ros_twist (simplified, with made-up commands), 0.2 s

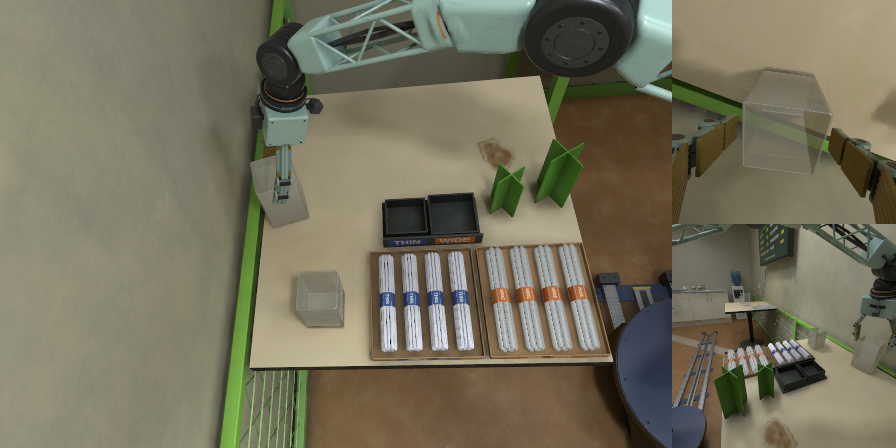R 1138 -339 150, 30 9 -95, -26 96 1, 124. Camera 856 324 1070, 13 -49 -86, -99 -2 -13

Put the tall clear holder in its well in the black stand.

twist: {linear: {x: -0.002, y: 0.003, z: -0.020}, angular: {x: 0.00, y: 0.00, z: 0.00}}
gripper: {position: 0.124}
